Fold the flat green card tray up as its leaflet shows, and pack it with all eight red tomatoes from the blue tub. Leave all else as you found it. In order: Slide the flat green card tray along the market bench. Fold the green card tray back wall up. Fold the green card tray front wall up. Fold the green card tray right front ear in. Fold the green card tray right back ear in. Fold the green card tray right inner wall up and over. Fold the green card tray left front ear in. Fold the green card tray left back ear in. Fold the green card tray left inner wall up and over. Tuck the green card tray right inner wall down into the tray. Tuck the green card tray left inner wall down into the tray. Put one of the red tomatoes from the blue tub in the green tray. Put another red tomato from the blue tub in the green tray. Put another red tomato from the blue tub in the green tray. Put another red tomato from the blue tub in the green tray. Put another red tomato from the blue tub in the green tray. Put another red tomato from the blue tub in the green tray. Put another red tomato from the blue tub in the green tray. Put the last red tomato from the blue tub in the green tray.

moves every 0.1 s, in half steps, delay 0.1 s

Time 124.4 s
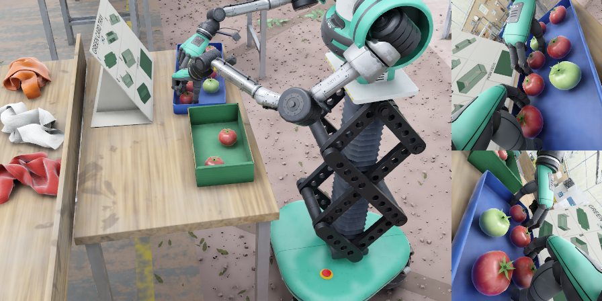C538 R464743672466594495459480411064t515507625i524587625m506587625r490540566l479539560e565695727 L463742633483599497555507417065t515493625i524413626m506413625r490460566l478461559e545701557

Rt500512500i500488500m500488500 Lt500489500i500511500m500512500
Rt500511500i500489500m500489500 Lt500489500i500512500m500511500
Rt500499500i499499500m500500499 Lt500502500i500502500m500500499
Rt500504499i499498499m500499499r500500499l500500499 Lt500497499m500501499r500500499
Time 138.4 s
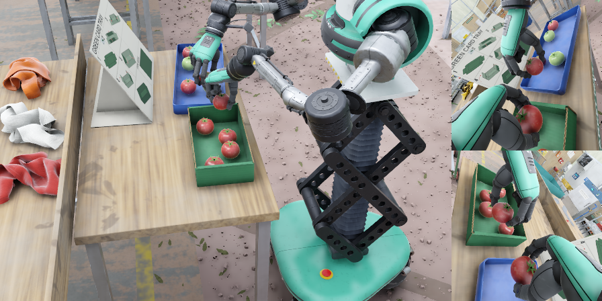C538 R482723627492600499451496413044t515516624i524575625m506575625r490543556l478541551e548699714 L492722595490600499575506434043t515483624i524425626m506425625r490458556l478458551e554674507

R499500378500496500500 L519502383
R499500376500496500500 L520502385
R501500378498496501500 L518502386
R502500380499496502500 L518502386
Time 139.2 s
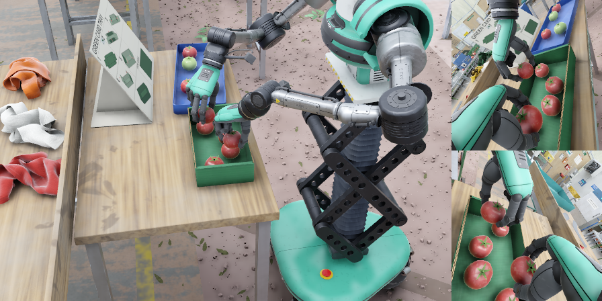C538 R482724580492600500456496410044t515516624i524575625m506575625r490543556l478541551e530704675 L499723550491600499575506435043t515483624i524425626m506425625r490458556l478458551e589662489

L501498496
hold
R501500502498500501500
hold
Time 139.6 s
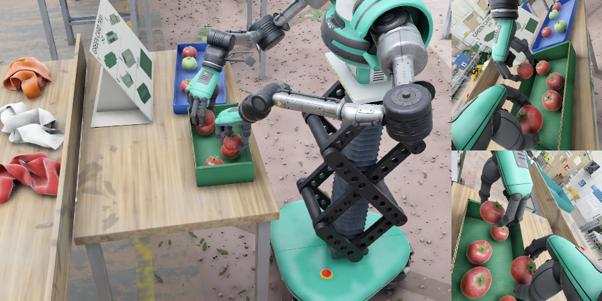C538 R482724578492600499456496410044t515516624i524575625m506575625r490543556l478541551e530704672 L499723548491600499575506435043t515483624i524425626m506425625r490458556l478458551e591661488

hold
hold
R502528501 L502530501
R502558501 L504560501
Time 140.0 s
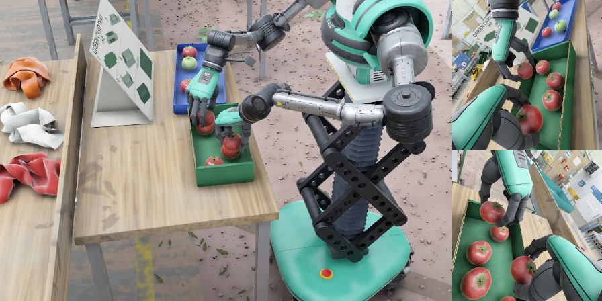C538 R482724578492600499456495410044t515516624i524575625m506575625r490543556l478541551e530704673 L499723548491600499575506435043t515483624i524425626m506425625r490458556l478458551e591661488

R502576501 L504574501
R501570502501500502500 L502568501e485512504
R501558502 L500558500e486512504
R500544500 L500542500t499489499
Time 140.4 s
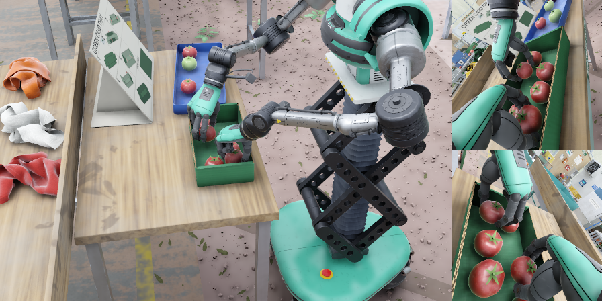C538 R482739578491600499456495410044t515516624i524575625m506575625r490543556l478541551e534708674 L500738548492600499575505434043t515483624i524425626m506425625r490458556l478458551e589664489

R500522500 L502524499
R502506499
Rt499512498i499495499m500493498l500501500
hold
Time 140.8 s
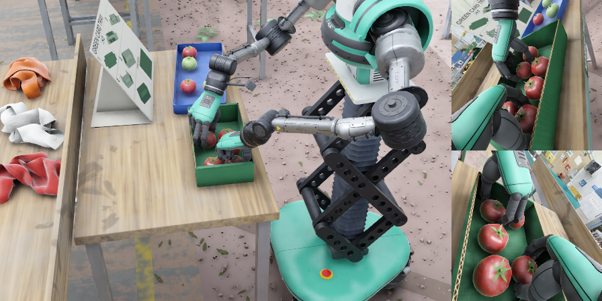C538 R482743578491600499456495410043t515517624i524575625m506575625r490543556l478541551e536709674 L500742548491600499575506434042t514482624i524425625m506425625r490458556l478458551e587666490

R500502500t500509499i500496500m500495499 Lt501493499i499504499m500503499
Rt501503500i500499500m500498500l500499500 Lt500498500i500501500m500501500
Rt501499500i500501500m500501500 Lt500501500i500499500m500499500
Rt501498500i500502500m500502500 Lt500501500i500499500m500499500
Rt500498500i500502500m500502500 Lt500502500i500498500m500498500
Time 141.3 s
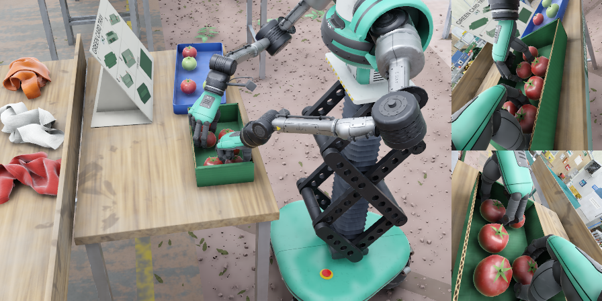C538 R482744578491600499456495410044t515516624i524575625m506575626r490543556l478541551e536709674 L500743548492600499575506434044t513483624i524424626m506424625r490458556l478458551e587666490

R500498500t500498500i500503500m500502500 Lt500502500i500498500m500497500
Rt500495500i500506500m500507500r500499501l501500501 Lt500505500i500494500m500494500r500501501l500501501
Rr500499502 Lt501505500i500494500m500494500r501503503
Rt500497500r500498506l501498505 Lr500501506l501502505
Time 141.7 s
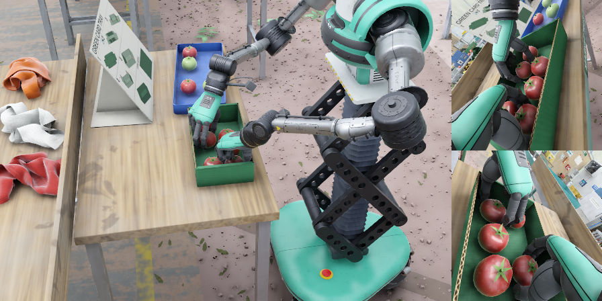C538 R482744578491600499456495410052t515513624i524579625m506579626r490543556l478541551e536709674 L500743548492600499575506434050t513486624i524421626m506421625r490458556l478458551e587666490

Ri500502500r500499504l500499504 Lt501502500r500501505l501501504
R500496500r500499507l501498503 L500498500l501501506
R500476500r500499505l501500504 L500482500r500500502
R500452500r500499503 L500462500r500500502l500501503
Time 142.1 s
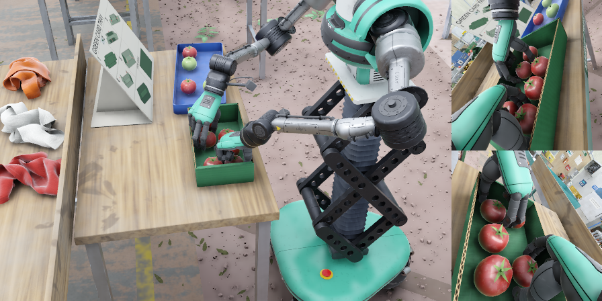C538 R482743578491600499456495410058t515510624i524583625m506583626r490541562l478539556e536709674 L500743548492600499575506434058t514490624i524417625m506417625r490460562l479460556e587666490

R500432500r500500501 L500444500498502501500r500500502l500500502
R500426506r500500501l500500501 L499436502r500500502
R496426532 L497430511500504500500r500500502
R492436564501502502500 L491428523500506500500
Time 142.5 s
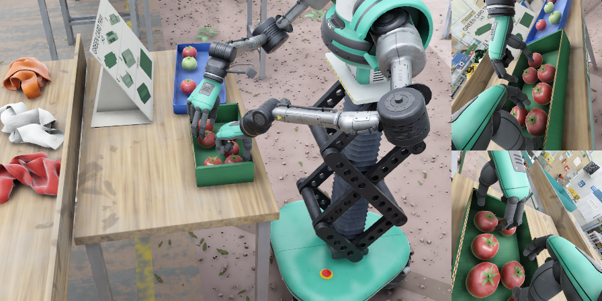C538 R482731579491600499456495410059t515510624i524583625m506583626r490540566l479539559e533707674 L500732548491600498575505434058t514490624i524417625m506417625r490460565l478461559e589663489

R485460595 L481448554500510500500
R483488616501502502500 L471474586500510500500
R481502627500502500500 L462494601498510501500e409524530
R482504629498502501500 L463500603498508501500
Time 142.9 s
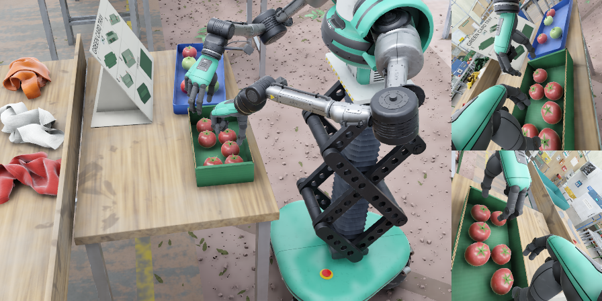C538 R479722596489599499455494411059t515510624i524583625m506584626r490540566l479539559e533705687 L496722559491600499571506430058t514490624i524417625m506417625r490460566l479461560e582664490

R481502627499502502500 L465500602498508501500
R483502624501502502500 L465502602500508500500
R483500624501502502500 L465500602500510500500
R481502625 L464502600498510501500
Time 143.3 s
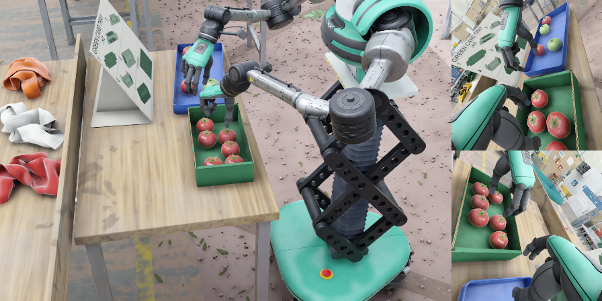C538 R475723623488599498454492412059t515510624i524583625m506584626r490540566l479539559e542701707 L488722580492600498566504425058t514490624i524417625m506417625r490460566l479461560e563669499

R481502627501502502500 L464502600499508502500e425512569
R481502627 L465502602501508502500e430508574
R481500625501502502500 L465500602501510502500e434506579
R483500624501502502500 L465502602500510500500
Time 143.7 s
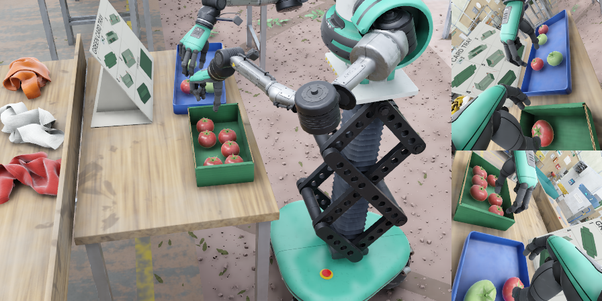C538 R471723649487599498453491412059t515510624i524583625m506584626r490540566l479539559e552693723 L480723602492600498561504421058t514490624i524417625m506417625r490460566l479461560e547672514

R483502624 L464502600500508500500
R481502625501502502500e532470529 L462500601501508502500
R481502625501504502500e528480520 L462500601499510502500
R483502624 L463502603499510502500
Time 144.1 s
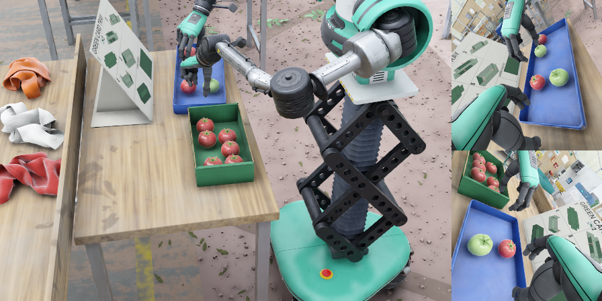C538 R467724675485599497452490413059t515510624i524583625m506584626r490540566l479539559e560685732 L473723623492600498556503417058t514490624i524417625m506417625r490460566l479461560e535673533

R483504624501502502500 L464504600501508502500
R482508620501502502500 L467510595501508502500e484494605
R485514603 L471514580501508502500e490482596
R488516580500502500500 L477514562e495484578
